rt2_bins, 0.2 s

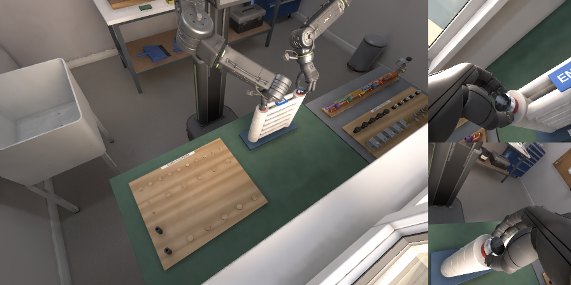R 496 -106 1033, 0 0 -100, -69 72 0, 26, tips 12 19 105, 21 57 106, 5 57 106, -8 34 55, -18 33 50. L 504 94 1032, -1 0 -100, -99 -10 1, 26, tips 13 -20 104, 20 -59 105, 5 -58 105, -8 -33 55, -18 -33 50. Base. Camera 885 -584 1642, -46 29 -84, 51 86 2

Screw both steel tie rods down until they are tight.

0 128 128 128 128 128 120 222 129 133 127 127 128 127 128 127 127 128 128 128 128 128 127 128 128 128 128 128 120 220 128 126 127 128 130 128 128 127 128 128 128 128 128 128 127 128 128 128
